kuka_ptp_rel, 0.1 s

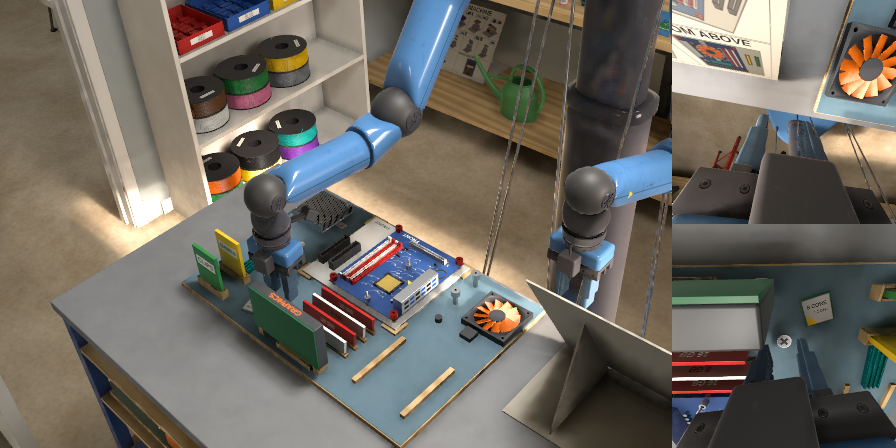R joints 2 27 67 0 -94 -12, 596 -235 51, 0 0 -100, 17 -99 0, 32. L joints -6 -22 130 0 -108 7, 290 193 85, 0 0 -100, 1 -100 0, 38. Torso joints 790. Base. Camera 1231 686 1088, -51 -59 -63, -71 70 -9

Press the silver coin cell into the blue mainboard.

R: PTP_REL {A1 0.31, A2 -0.28, A3 -0.77, A4 0.45, A5 1.26, A6 -0.81}
L: PTP_REL {A1 -0.03, A2 -0.04, A3 0.05, A4 -0.01, A5 0.01, A6 0.03}
